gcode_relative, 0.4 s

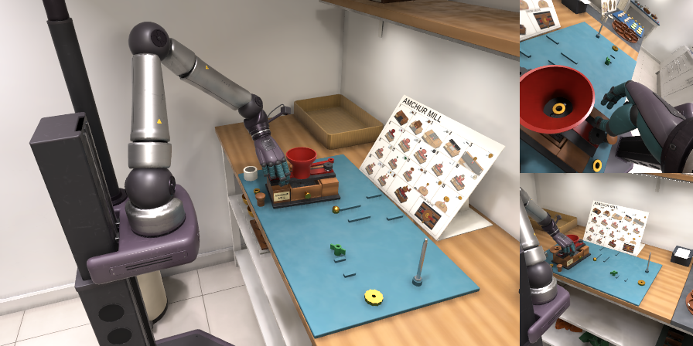R 435 127 109, 14 1 -99, 8 -100 0, 27, tips 21 28 124, 24 70 126, 6 70 125, -10 41 66, -21 40 59. Base. Camera 113 -861 748, 22 83 -51, 96 -28 -5

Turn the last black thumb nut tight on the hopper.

G91 G1 X-3.0 Y-1.1 Z0.1 A0.0 B0.0 C0.0 S30.9
M100 (thumb) -2.3 -3.9 -0.1
